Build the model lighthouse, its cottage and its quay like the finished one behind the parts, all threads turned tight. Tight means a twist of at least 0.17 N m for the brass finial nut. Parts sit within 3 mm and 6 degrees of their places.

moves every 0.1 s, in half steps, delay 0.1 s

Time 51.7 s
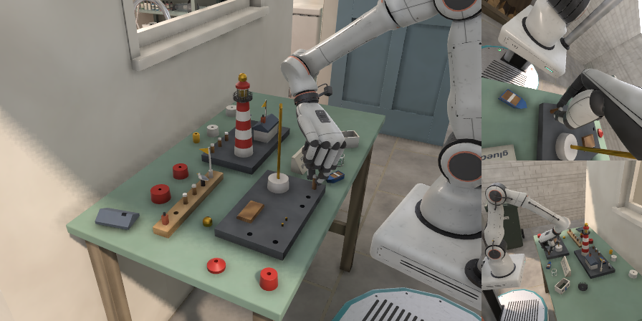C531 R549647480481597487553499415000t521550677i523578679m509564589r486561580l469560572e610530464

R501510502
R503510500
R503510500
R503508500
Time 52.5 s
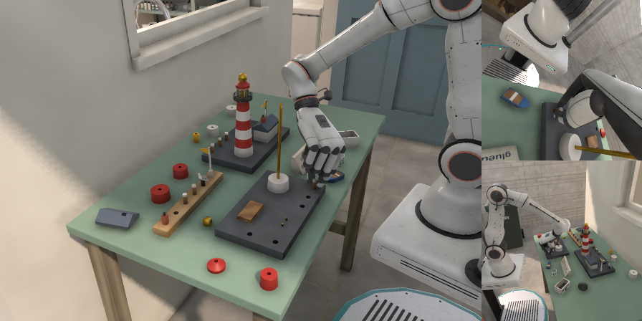C531 R549650480481597487553499415000t521550677i523578679m509564589r486561580l469560572e609530465

Rt500499500i500501500
Rt500498500i500502500
Rt500498500
R502496499t500497500i499503500
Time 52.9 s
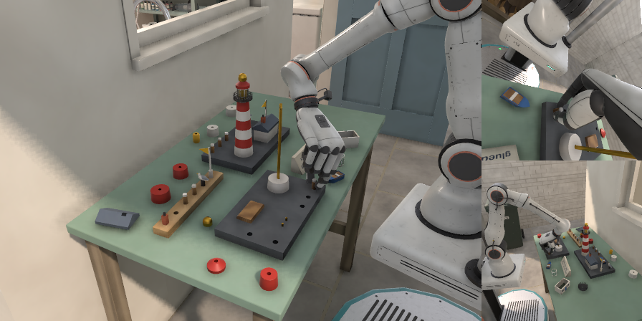C531 R548650480481597487553499415003t521548677i523580679m509564589r486561580l469560572e609530465

R502484499t500493500i498510499m500500503r500498503l500499502
R503472500t501495500i499509499m500498509r500499505l501497507
R501466502t500498500m500499506r500496507l501498505
R501468502t500501500m499499509r500498508l501498508
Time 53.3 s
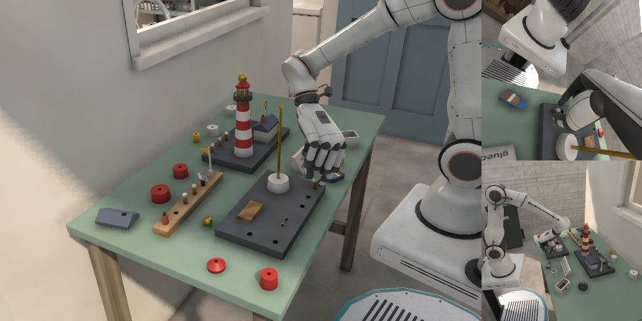C531 R549646480481597487553499415012t521542677i522588678m510563595r486559584l469557577e610530464

R500480500m499499508r500500505l501499506
Rt500501500r500501505l501499505
Rm500500503r500500503
Rm500501502l500500501
